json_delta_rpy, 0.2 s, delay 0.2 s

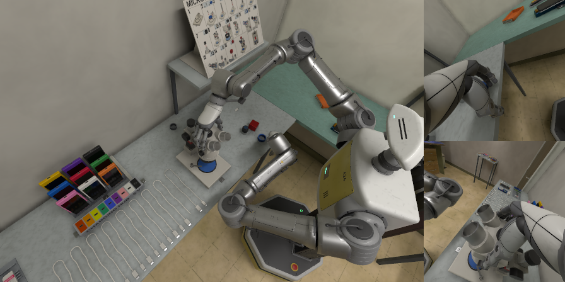R 621 15 278, -19 10 -98, 40 92 1, 104, tips 9 -11 132, 26 112 134, 8 112 135, -11 112 131. L 338 -203 50, -4 -3 -100, -6 100 -2, 61, tips 12 -13 134, 26 -90 135, 6 -89 136, -11 -43 71. Base. Camera 501 491 995, 13 -54 -83, -94 -34 7

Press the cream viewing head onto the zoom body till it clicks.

{"right": {"grip": 0.89}, "left": {"position": {"x": -2.8, "y": -1.7, "z": 0.5}, "rotation": {"roll": 0.3, "pitch": -0.5, "yaw": -1.2}, "grip": 0.58}}
